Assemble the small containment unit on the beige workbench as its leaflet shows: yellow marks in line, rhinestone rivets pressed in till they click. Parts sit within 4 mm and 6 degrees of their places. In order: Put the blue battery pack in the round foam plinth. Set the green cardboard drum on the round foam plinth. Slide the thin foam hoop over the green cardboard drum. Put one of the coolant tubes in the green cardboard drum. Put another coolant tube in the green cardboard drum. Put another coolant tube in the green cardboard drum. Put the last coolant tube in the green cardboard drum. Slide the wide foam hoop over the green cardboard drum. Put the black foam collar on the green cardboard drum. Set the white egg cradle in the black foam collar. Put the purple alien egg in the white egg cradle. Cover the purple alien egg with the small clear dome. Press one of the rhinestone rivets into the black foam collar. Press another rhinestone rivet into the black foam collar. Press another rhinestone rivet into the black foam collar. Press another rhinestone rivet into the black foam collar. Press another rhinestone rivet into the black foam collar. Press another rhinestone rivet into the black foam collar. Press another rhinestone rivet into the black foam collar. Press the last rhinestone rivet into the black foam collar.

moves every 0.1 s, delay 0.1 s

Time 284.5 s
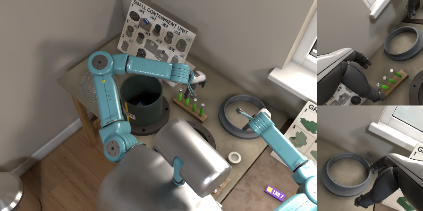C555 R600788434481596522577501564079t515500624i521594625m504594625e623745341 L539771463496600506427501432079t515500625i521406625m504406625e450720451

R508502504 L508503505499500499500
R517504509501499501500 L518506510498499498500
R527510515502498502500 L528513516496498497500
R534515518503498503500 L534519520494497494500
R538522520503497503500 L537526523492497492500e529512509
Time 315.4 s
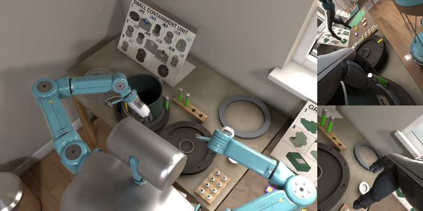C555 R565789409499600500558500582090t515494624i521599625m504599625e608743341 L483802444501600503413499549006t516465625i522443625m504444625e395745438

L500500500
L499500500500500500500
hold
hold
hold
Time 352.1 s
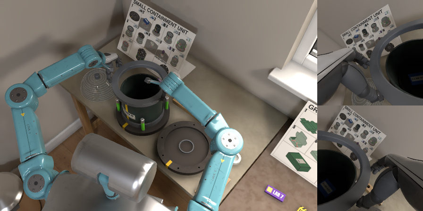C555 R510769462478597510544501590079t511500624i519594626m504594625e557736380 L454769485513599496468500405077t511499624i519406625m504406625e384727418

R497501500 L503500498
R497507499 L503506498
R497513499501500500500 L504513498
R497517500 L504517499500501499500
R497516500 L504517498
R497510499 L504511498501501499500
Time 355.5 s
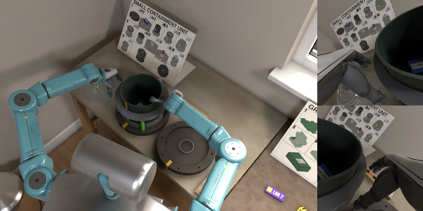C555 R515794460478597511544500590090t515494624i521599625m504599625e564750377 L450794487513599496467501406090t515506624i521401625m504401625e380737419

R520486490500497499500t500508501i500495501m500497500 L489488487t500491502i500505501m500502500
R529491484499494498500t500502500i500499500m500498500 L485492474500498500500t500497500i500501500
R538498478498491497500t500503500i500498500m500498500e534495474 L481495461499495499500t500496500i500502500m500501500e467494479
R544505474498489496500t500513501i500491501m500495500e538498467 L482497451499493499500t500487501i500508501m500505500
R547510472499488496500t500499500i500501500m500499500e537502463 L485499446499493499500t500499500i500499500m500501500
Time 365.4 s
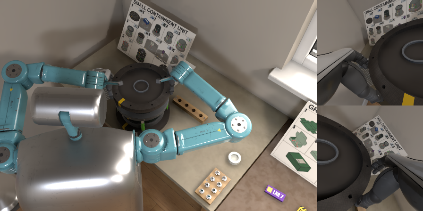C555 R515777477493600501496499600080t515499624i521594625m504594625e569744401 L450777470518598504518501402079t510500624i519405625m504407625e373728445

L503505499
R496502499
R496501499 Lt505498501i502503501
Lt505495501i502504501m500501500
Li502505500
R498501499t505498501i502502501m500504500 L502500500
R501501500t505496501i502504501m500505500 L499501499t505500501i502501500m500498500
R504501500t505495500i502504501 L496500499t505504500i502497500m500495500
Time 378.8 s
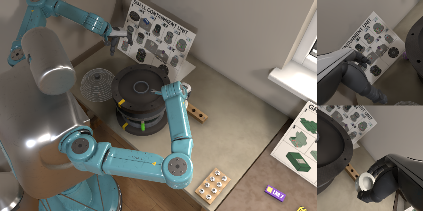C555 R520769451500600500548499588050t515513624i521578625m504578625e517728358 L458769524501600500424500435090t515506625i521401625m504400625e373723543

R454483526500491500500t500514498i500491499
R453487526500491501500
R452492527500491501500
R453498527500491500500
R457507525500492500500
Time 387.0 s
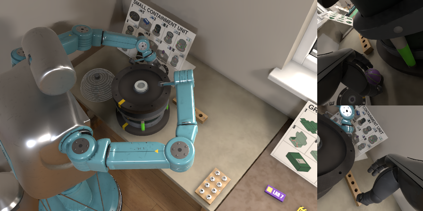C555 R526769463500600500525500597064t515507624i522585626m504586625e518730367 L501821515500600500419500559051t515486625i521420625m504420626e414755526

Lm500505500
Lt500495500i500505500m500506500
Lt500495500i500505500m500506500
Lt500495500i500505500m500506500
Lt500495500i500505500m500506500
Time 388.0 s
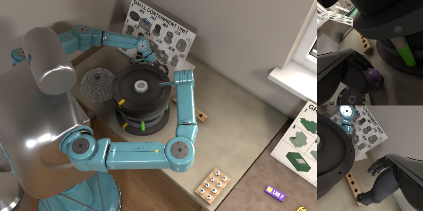C555 R527769463500600500525500597064t515507624i522585626m504586625e518730367 L501821515500600501419500559034t515478624i521429625m504429625e414755526

L500498500m501505499
L500490500
L500479500500498500500
L500468500500496500500
L500459500500493500500e492474512
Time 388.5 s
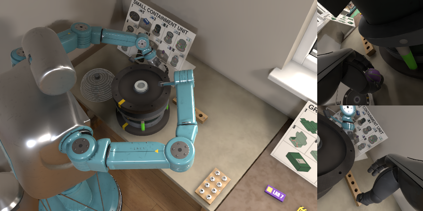C555 R527769463500600500525500597064t515507624i522585626m504586625e518730367 L501813515500600501418500557034t515478624i522429625m504429625e413751528

L500452499500489500500e490468513
L500448498499486500500e489466512
L499447497499485500500
L498446497500484500500
L497446495500484500500
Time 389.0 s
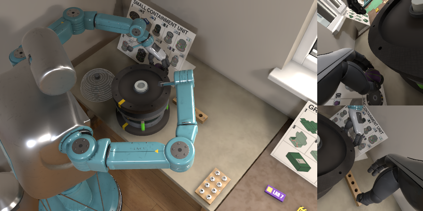C555 R527769463500600500525500597064t515507624i522585626m504586625e518730367 L500786514500600501406500535034t515478624i522429625m504429625e407734534

L497446492500484500500e495465501
L496448488499484501500e496463498
L493450484499484501500
L490454476500485500500
L488459470500485500500
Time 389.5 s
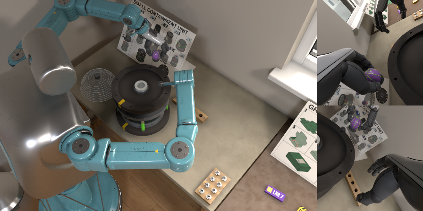C555 R527769463500600500525500597064t515507624i522585626m504586625e518730367 L497762508500600500400500510034t515478624i522429625m504429625e405719534

L485471462500485500500
L482483457500485500500
L481498453500484500500e508478487
L481508453499484500500e514482484
L483518457499485501500e517487484
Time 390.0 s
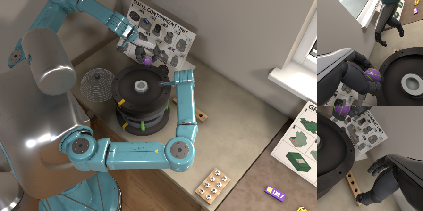C555 R526769463500600500525500597064t515507624i522585626m504586625e518730367 L487753484500600501402500479034t515478624i522429625m504429625e407704528

L485524464499487501500e520495485
L490524475500491500500
L494521485
L497513494
hold
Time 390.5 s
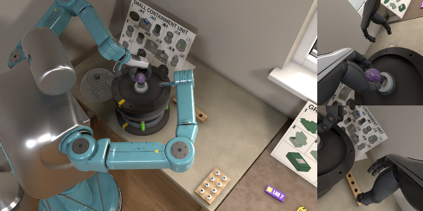C555 R527769463500600500525500597064t515507624i522585626m504586625e518730367 L482764473500600501406500466034t515478624i522429625m504429625e415704523

L500500500
hold
hold
L500501500499500500500
L500503500
L500505500
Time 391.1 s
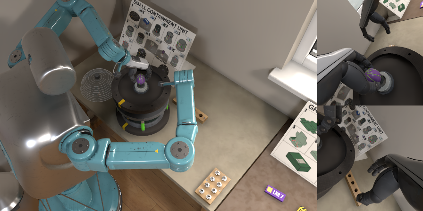C555 R526769463500600500525500597064t515507624i522585626m504586625e518729367 L482764473500600500406500467034t515478624i522429625m504429625e414705523

L500506500
L500506500
L500505500
L500505499
L500505499
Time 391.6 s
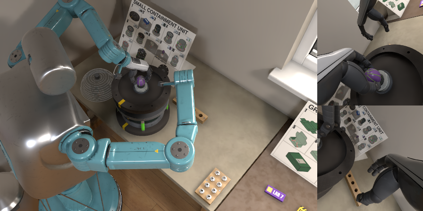C555 R527769463500600500525500597064t515507624i522585626m504586625e518729367 L482767473500600500406500467034t515478624i522429625m504429625e415706523

L500505500t502487497m500506498
L500504500
L500504500
L500504500
L500503500
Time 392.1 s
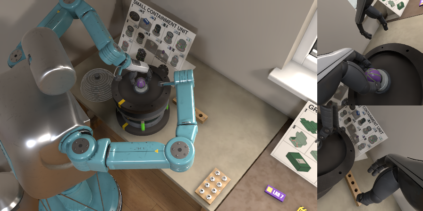C555 R526769463500600500525500597064t515507624i522585626m504586625e518729367 L482769473500600500406500467033t516478624i522429625m504430625e416708523

hold
L500500500
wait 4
Lt500487498
Lt500494499i499504499m500503499
Lt501500500i500501500m500501500
Lt500501500i500499500m500499500
Lt500501500i500498500m500498500
Lt500501500i500497500m500497500
Lt500502500i500497500m500497500
Lt499505500i500495500m500494500
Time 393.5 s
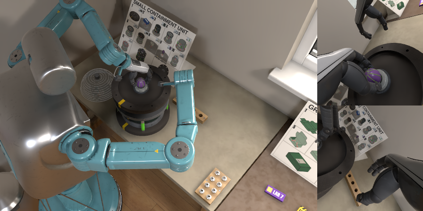C555 R526769463500600500525500597064t515507624i522585626m504586625e518729367 L482769473500600500406500467038t517480624i521427625m504428625e416708523

hold
hold
Lm500498500
R498495501t500506500i499495500m500494500 L500495500
R496487502t500511500i499489500m500489500 L500486500i500499500
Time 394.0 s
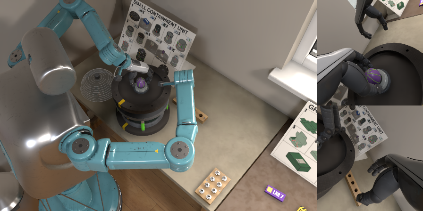C555 R526769463500600500525500597062t515508624i521585626m504585625e518729367 L482769473500600500406500467048t516485624i521422625m504421625e416708523

R488478506500498500500t500512500i500489500m500488500 L499476501
R477473511500496500500t500502500i500499500m500499500 L499470503
R466473516500493500500t500506499i500497499m500498499 L497469511
R459478519500492500500t500502500i500497500m500497500 L494471524
R455483522500492500500t500503500e496486526 L490474536e468494516
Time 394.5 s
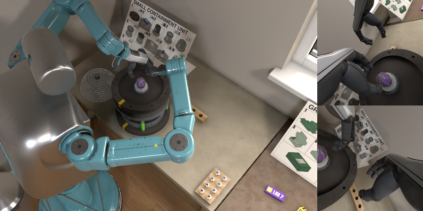C555 R513756469500600500516500599041t515519624i521575625m504576625e517724375 L481754477500600500406500467049t516485624i521421625m504421625e409702525

R453487523500491500500t500501500i500498500m500499500e494487528 L487477545e461498519
R452491523500491500500t501508499i500495499m500498499e493489530 L486479549e461503519
R451494523500491500500t500501500i500499500m500499500 L486481551e462506517
R452498522500492500500t500504500i500497500m500498500 L486483552e464509515
R452500523500492500500t500497501i500502501m500500501 L485485552e466509512
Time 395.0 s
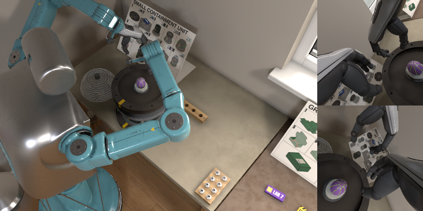C555 R488752482500600499501501600034t515523624i521571625m504572625e514718391 L474744503500600499406500467049t516485624i521421625m504421625e390704535

R452503523500491501500i500502500 L485486553e469508509
R452505523500491501500 L485487553
R452508522501491500500t500499500 L485488553
R452511522501492500500 L485490553
R453515522500492500500 L485491552
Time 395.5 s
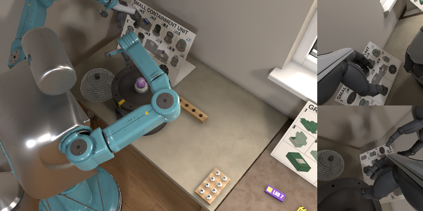C555 R463755494500600500485500599037t515521625i521573625m504573626e506718409 L467737531500600499406500467049t516485624i521421625m504421625e376709539

R454518522500491501500 L486492550
R456521521501491500500e477507530 L488494544e490503501
R458524520501491500500e475504527 L491497534e493501499
R459528519501492500500e475509526 L494498521
R461532518501492501500e475516525 L497499509
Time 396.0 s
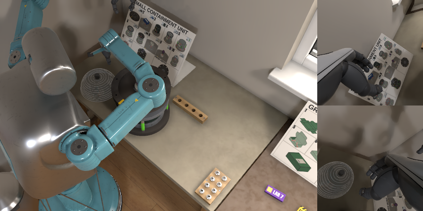C555 R442766505500600499471501596037t515521625i521573625m504573626e496721423 L462734551500600499406500467049t516485624i521421625m504421625e371711540

R465537516500491501500
R470541515500491500500
R475543512501492500500
R481544509501493500500e484539509
R488540505501495500500e489540504
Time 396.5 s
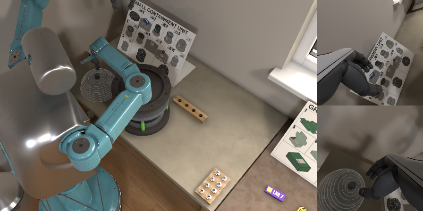C555 R426786513500600499457501590037t515521625i521573625m504573626e483732434 L461734552500600500406500467049t516485624i521421625m504421625e371711540

R494532503501497500500e493532500
R498520501e496520499
hold
R500502500
hold
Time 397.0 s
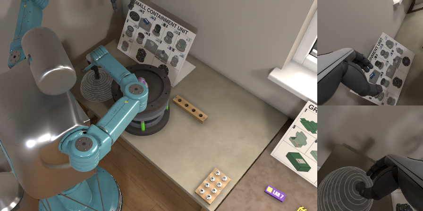C555 R424798514500600500453500588037t515521625i521573625m504573626e480746435 L461734552500600500406500467049t516485624i521421625m504421625e371711540

hold
R501508499
R501517499e499515497
R501521500e497522496
R501518500e496518497
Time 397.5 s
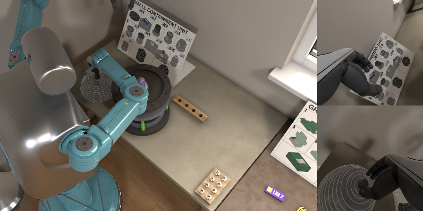C555 R424804514500600500453500588037t515521625i521573625m504573626e479751434 L461734552500600500406500467049t516485624i521421625m504421625e371711540

R500511500 L500500500
R500504500500500500500
hold
Rt500503500i500497500m500497500
Rt500506500i500495500m500494500
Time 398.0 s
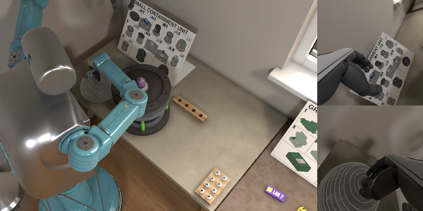C555 R424806514500600500453500588036t515521625i521572625m504572626e478754434 L461734552500600500406500467049t516485624i521421625m504421625e371711540

hold
Rt500505500i500495500m500494500
Rt500505500i500495500m500494500
Rt500504500i500495500m500494500
Rt500505500i500495500m500499500
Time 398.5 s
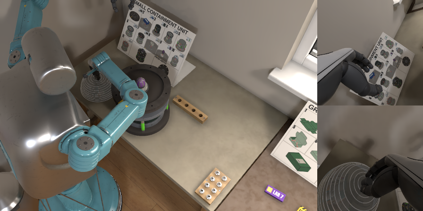C555 R424806514500600500453500588021t516528625i521565625m504564626e478754434 L461734552500600500406500467049t516485624i521421625m504421625e371711540

Rt500501499i500499500m500498499
Rt500509497i500496498m500496498
Rt501515495i499492497m500493497
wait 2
R500498500
R500490500i500492498
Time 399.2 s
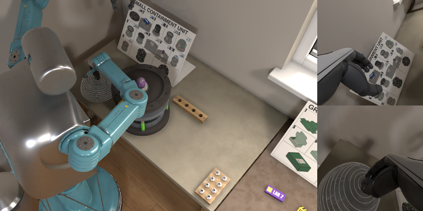C555 R424806514500600500453500588018t516530624i521563625m503563625e478754434 L461734552500600500406500467049t516485624i521421625m504421625e371711540

R500480500500501500500t500513497
R500470500500502500500
R501462500500504500500
R501456499500507500500t501515496i500491498e505473503
R501453499499509500500t501517495i499490497m501493498e505461503
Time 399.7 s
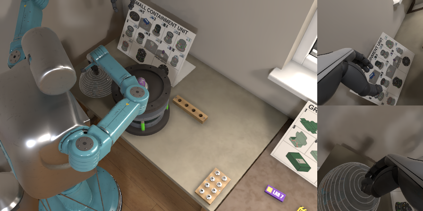C555 R424795514500600500456500590018t515530624i521563625m503563625e480748435 L461734552500600500406500467049t516485624i521421625m504421625e371711540

R502452499499510500500t501519493i499489496m501492497e504453502
R503452498500511500500t501519494e502451500
R505453497500511500500e501450496
R506453496500511500500e499449493
R509453494500511500500e500452489
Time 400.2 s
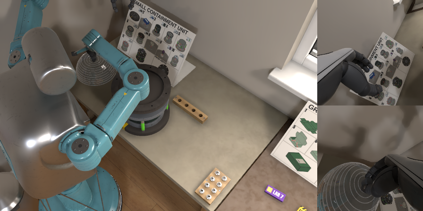C555 R426770513500600500473500596018t515530624i521563625m504563626e481725435 L461734552500600500406500467049t516485624i521421625m504421625e371711540

R512454492500511500500e499453486 Le500500500
R515456490500511500500e500458484
R518458488500511500500e502460479
R522461485499510500500e505466477
R527464482499510500500e510474476
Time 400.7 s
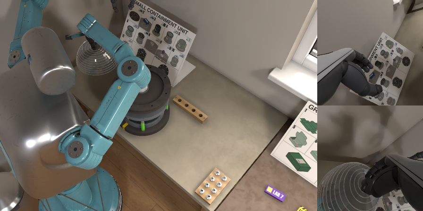C555 R433744507500600501495499600018t515530624i521563625m504563626e482698424 L461734552500600500406500467049t516485624i521421625m504421625e371711540

R531469480500511500500
R534475478500511500500
R536482476500511500500
R538487475499511500500
R539493474499511500500e520494469
